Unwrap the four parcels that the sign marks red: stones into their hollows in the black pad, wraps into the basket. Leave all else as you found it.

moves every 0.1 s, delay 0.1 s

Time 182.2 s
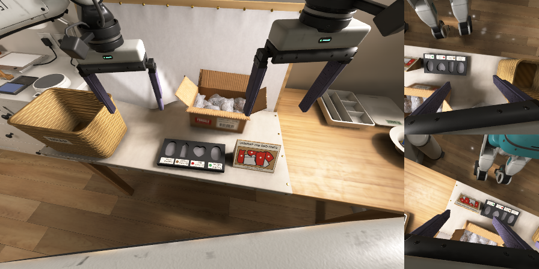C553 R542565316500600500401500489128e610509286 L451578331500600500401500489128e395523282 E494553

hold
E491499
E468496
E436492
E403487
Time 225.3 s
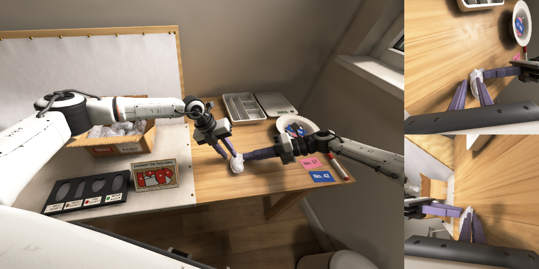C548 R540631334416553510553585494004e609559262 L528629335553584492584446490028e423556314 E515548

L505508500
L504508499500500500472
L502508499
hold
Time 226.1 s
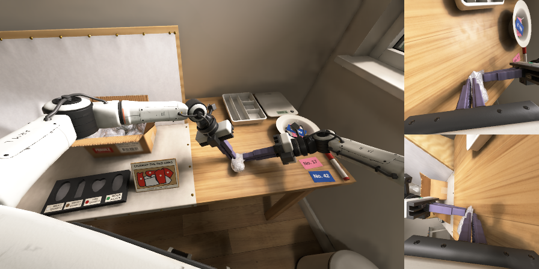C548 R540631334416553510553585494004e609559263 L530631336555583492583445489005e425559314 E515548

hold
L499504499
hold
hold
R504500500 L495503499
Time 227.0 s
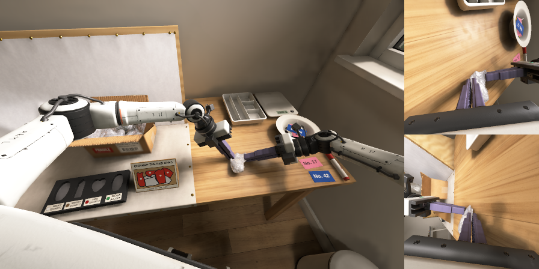C548 R542631334415552509552585494004e609560262 L528631336556583492582444490005e423559313 E515548

R518501501 L482503502500500503500
R517501501 L484505502
hold
hold
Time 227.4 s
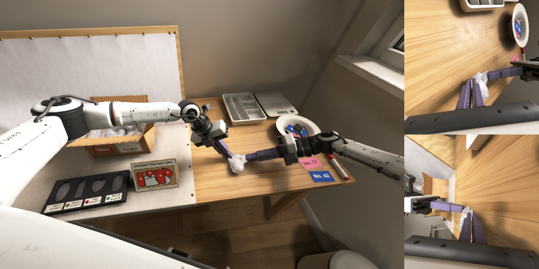C548 R543630333414551509550586494004e610560262 L526630336557582493581442490005e420559312 E515548

hold
R520502503 L483505503
R523503503 L479506504
R526503502 L476507504
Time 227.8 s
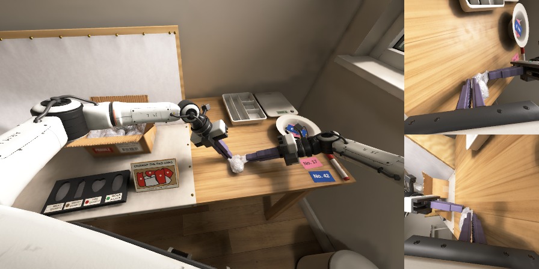C548 R543630333414550508550586494004e609560262 L526630336558581493581442490005e419559312 E515548

R529504502 L474507504
R528504503 L476507503
hold
hold
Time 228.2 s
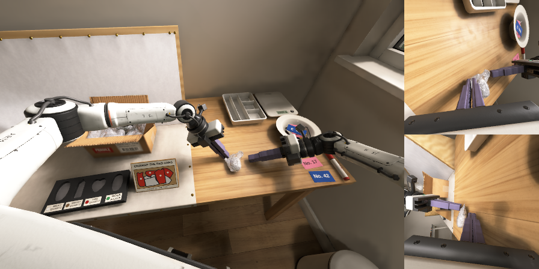C548 R549632334415552510552585494000e610560261 L520632337556583493582444490004e416559311 E515548

hold
hold
hold
L500500500500500500500
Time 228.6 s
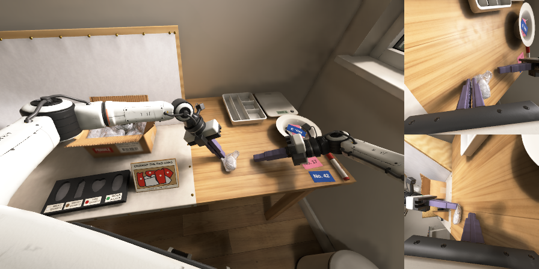C548 R551631334416553510553585494000e611560261 L519632337555583492583445489004e416558311 E515548

hold
hold
hold
hold
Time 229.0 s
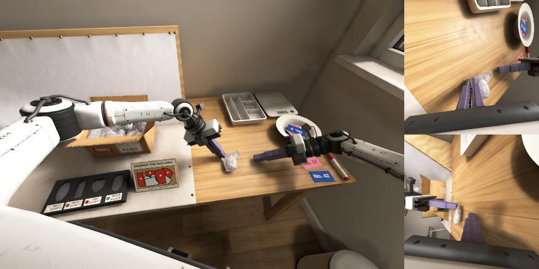C548 R551631334416553510553585494000e611560261 L519631337555583492582444489004e416558311 E515548

R495497501500500499530
R489493501500500497500
R485491501499500495500
R483490502499500494500
